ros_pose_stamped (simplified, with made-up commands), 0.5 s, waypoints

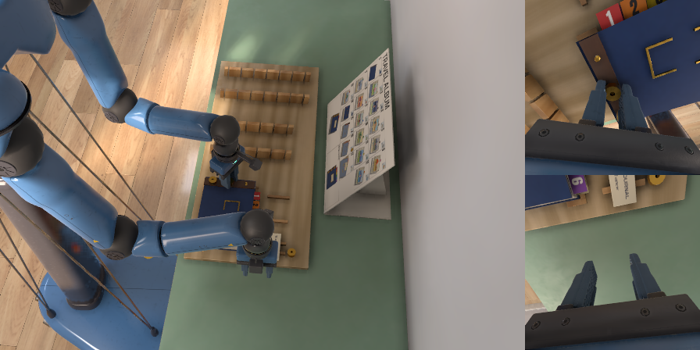R 514 -202 100, 0 0 -100, 100 -6 0, 48. L 422 84 77, 0 0 -100, -59 -81 0, 22. Base. Camera 545 -805 1399, -2 57 -82, 100 4 0
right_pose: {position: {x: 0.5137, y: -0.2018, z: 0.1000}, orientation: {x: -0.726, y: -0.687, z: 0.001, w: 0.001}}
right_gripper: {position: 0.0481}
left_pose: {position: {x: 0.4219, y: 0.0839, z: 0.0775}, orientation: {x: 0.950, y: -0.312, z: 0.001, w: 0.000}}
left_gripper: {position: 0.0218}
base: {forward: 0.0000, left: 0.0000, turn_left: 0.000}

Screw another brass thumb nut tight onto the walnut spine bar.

right_pose: {position: {x: 0.5135, y: -0.2018, z: 0.1003}, orientation: {x: -0.727, y: -0.686, z: 0.001, w: 0.002}}
left_pose: {position: {x: 0.4211, y: 0.0837, z: 0.0771}, orientation: {x: 0.801, y: -0.599, z: 0.000, w: 0.001}}
left_gripper: {position: 0.0004}
base: {forward: 0.0001, left: 0.0000, turn_left: 0.000}
